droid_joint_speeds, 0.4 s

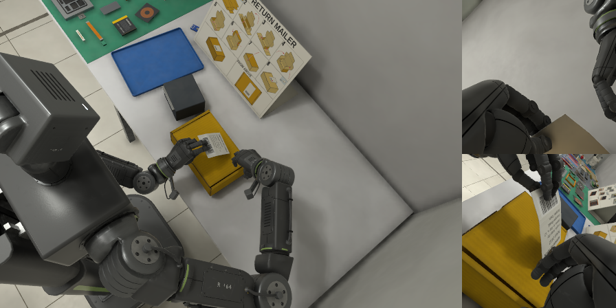R joints 50 48 -67 100 91 -59 -49, 457 -120 879, 0 2 -100, 3 100 2, 33, tips 13 17 104, 17 62 105, 3 62 105, -11 63 102, -23 64 92. L joints -8 13 -56 104 67 57 -76, 400 -8 918, 95 -3 -31, -31 1 -95, 0, tips 12 -36 103, 22 -41 104, 6 -44 105, -9 -36 47, -18 -35 43. Torso joints 761. Base. Camera 121 -323 1934, 30 23 -93, 79 -60 11

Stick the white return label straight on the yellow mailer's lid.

[0.00, 0.00, 0.00, 0.00, 0.00, 0.00, 0.00, 0.60, 0.000, 0.000, 0.000, 0.000, 0.000, 0.000, 0.000, 0.000, 0.000, 0.000, 0.000, 0.000, 0.000, 0.000, 0.000, 0.01, 0.00, -0.01, 0.00, 0.01, 0.02, -0.03, 1.00, 0.002, -0.002, -0.001, 0.000, 0.000, 0.000, 0.000, 0.000, 0.000, 0.000, 0.000, 0.000, 0.000, 0.000, 0.000, -0.001, 0.000, 0.000, 0.000]
